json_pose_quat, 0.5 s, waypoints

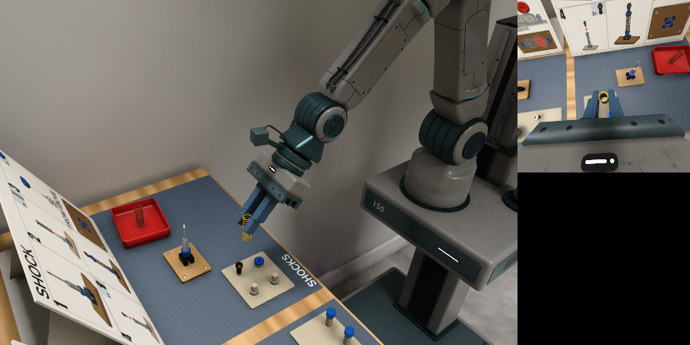R 586 -44 988, 62 -4 -78, -8 -100 -1, 16. Base. Camera 942 448 1517, -50 -65 -57, -81 59 4
{"arm": {"position": [0.586, -0.044, 0.988], "rotation": [0.009, 0.942, -0.041, 0.332], "gripper": 0.016}, "base": [0.000, 0.000, 0.000]}

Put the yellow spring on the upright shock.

{"arm": {"position": [0.652, -0.123, 1.004], "rotation": [0.034, 0.938, -0.106, 0.329], "gripper": 0.012}}
